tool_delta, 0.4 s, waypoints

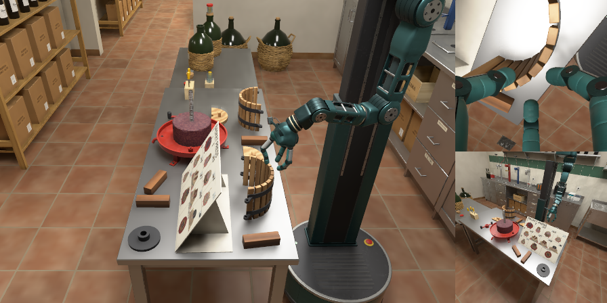R 187 782 1077, -21 98 0, 98 21 3, 38, tips 0 -28 152, 24 14 152, -24 14 152. Base. Camera 982, 1 57 82, 100 -2 0

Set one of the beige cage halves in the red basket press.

R513518556500500501501t500500500i500500500m500500500 B500500500
